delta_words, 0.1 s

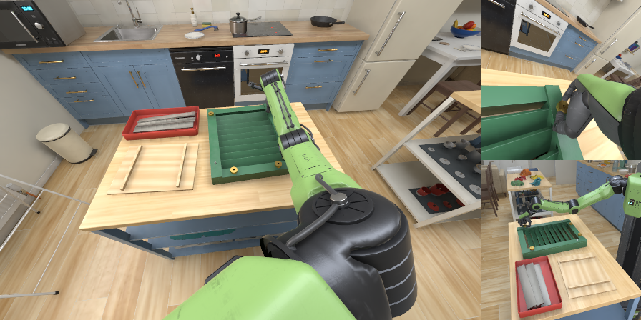R 154 488 709, 0 100 0, 50 0 87, 10, tips 17 30 107, 18 65 108, 6 45 70, -10 41 62. Base. Head -35 52. Camera 540, 0 79 62, 100 0 0

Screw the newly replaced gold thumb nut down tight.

R right 0 tipaway 0 open 4t501497499i500504499m500500499r500500499 B500500500 E500500
